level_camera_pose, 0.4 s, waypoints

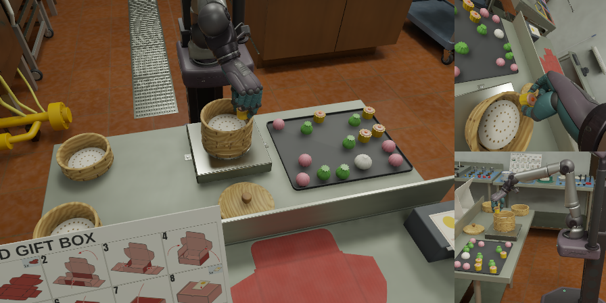R 43 587 709, -11 98 -14, 78 0 -63, 17, tips 15 24 124, 15 67 125, 7 44 68, -10 41 60, -21 40 55. Base. Camera 775, 0 72 69, 100 0 0
R511647427489598486578500437017t500500500i500500500m500500500r500500500l500500500 B500500500

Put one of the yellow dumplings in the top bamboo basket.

R494660429488598487573500432002t501504499i501495499m500500501l500499500
